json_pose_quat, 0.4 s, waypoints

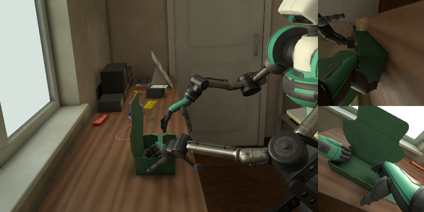R 515 -170 877, 0 25 -97, 100 -3 -1, 95, tips 15 -8 124, 21 102 125, 4 102 125, -12 103 122, -28 101 104. L 629 3 795, 73 -14 -67, 17 98 -1, 32, tips 15 -23 124, 21 -70 125, 4 -70 125, -12 -71 121, -27 -74 109. Base. Camera 572 1081 1371, 1 -96 -30, -100 0 -5
{"right": {"position": [0.515, -0.170, 0.877], "rotation": [0.092, -0.713, -0.689, -0.088], "gripper": 0.095, "thumb": [0.015, -0.008, 0.124], "index": [0.021, 0.102, 0.125], "middle": [0.004, 0.102, 0.125], "ring": [-0.012, 0.103, 0.122], "little": [-0.028, 0.101, 0.104]}, "left": {"position": [0.629, 0.003, 0.795], "rotation": [0.402, 0.078, 0.912, -0.040], "gripper": 0.032, "thumb": [0.015, -0.023, 0.124], "index": [0.021, -0.070, 0.125], "middle": [0.004, -0.070, 0.125], "ring": [-0.012, -0.071, 0.121], "little": [-0.027, -0.074, 0.109]}, "base": [0.000, 0.000, 0.000]}

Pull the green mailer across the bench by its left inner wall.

{"right": {"thumb": [0.015, -0.009, 0.124], "middle": [0.004, 0.103, 0.125]}, "left": {"gripper": 0.020, "thumb": [0.015, -0.027, 0.124], "index": [0.021, -0.062, 0.126], "middle": [0.004, -0.061, 0.125], "ring": [-0.012, -0.064, 0.121], "little": [-0.027, -0.066, 0.109]}}
